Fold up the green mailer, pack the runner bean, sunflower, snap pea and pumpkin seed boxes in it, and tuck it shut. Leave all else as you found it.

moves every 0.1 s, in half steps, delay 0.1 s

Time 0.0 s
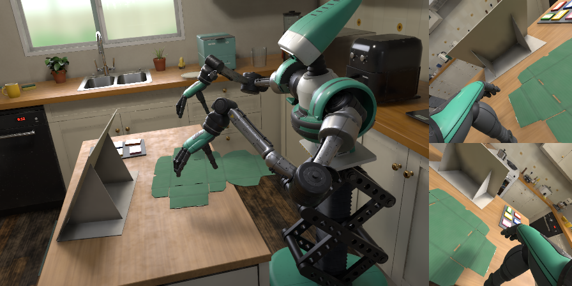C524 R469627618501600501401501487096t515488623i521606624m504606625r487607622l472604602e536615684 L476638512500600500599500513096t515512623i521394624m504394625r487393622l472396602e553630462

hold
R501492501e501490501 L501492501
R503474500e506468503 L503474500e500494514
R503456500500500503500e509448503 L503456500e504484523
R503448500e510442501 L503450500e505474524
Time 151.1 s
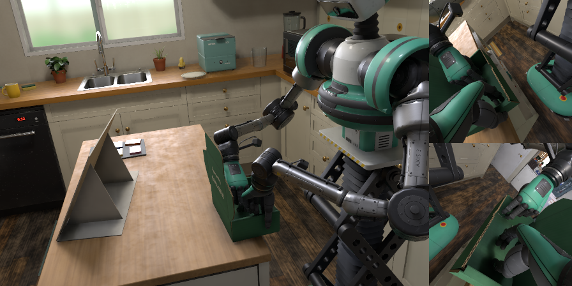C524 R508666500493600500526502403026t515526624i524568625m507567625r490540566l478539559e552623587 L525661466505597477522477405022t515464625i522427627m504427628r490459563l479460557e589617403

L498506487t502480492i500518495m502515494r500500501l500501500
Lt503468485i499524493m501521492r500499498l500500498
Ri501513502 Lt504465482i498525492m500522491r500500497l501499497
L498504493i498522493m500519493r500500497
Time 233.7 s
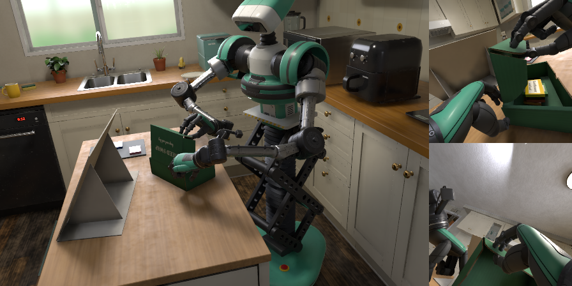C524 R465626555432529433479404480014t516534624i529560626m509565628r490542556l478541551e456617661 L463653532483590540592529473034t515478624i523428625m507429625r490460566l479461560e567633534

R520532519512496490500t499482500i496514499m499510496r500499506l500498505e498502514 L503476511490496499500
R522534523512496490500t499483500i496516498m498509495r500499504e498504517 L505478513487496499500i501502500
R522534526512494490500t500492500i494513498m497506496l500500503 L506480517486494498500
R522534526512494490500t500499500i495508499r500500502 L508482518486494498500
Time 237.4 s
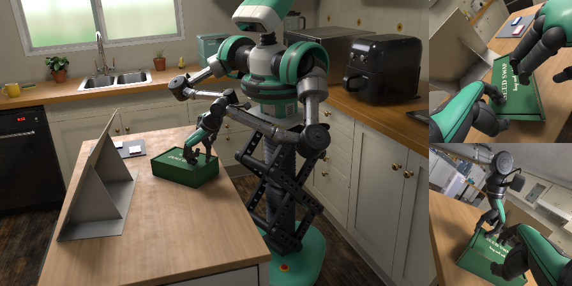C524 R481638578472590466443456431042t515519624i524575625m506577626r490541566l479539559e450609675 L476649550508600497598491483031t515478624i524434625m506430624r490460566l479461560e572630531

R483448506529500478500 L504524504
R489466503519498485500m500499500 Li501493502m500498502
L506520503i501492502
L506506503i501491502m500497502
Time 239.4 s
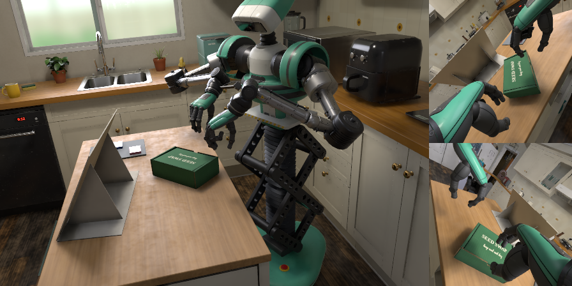C524 R478630580485597481439476425040t515519624i524574626m506574626r490541566l479539559e448604674 L497629535501600500598499479034t515478624i524429626m507429626r490460566l479461560e594618523

hold
hold
hold
hold
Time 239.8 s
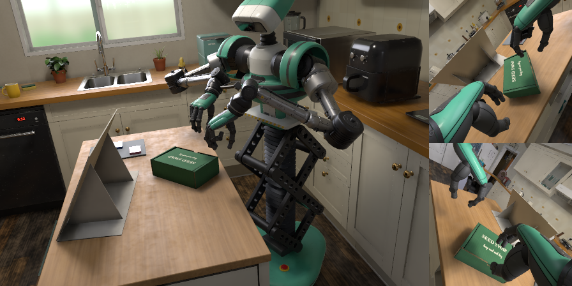C524 R478630580485597481439476425040t515519624i524574626m506574626r490541566l479539559e448604674 L497629535501600500598499479034t515478624i524429626m507429626r490460566l479461560e594619523

hold
hold
hold
hold
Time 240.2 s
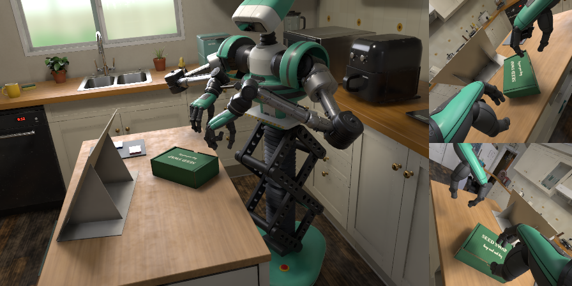C524 R478630580485597481439476425040t515519624i524574626m506574626r490541566l479539559e448604674 L497629535501600500598499479034t515478624i524429626m507429626r490460566l479461560e594619523

done
